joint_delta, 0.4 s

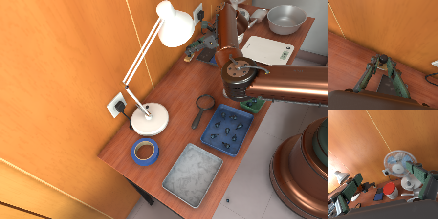R joints 3 38 47 139 -109 63 15, 506 -361 357, 96 26 -7, 22 -92 -31, 138. L joints 81 32 -66 80 -152 77 80, 805 46 85, 76 14 -63, 19 -98 1, 27. Torso joints 287. Camera 308 780 837, 44 -40 -81, -81 -56 -16

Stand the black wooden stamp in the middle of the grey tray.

R500500500500499500501500 L498615524667544592529491
